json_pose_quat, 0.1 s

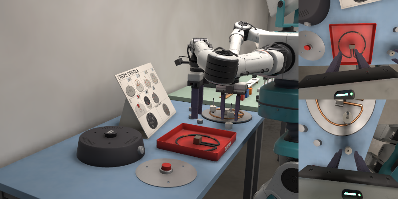R 276 41 53, 0 0 -100, -98 -19 0, 50. L 292 323 138, 0 0 -100, 25 -97 0, 52. Base. Camera -293 1393 502, 59 -77 -25, -79 -61 0
{"right": {"position": [0.276, 0.041, 0.053], "rotation": [0.001, 0.772, -0.635, 0.001], "gripper": 0.050}, "left": {"position": [0.292, 0.323, 0.138], "rotation": [0.001, -0.992, -0.124, 0.000], "gripper": 0.052}, "base": [0.000, 0.000, 0.000]}

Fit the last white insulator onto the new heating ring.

{"right": {"position": [0.276, 0.041, 0.042], "rotation": [0.000, 0.772, -0.635, 0.001]}}
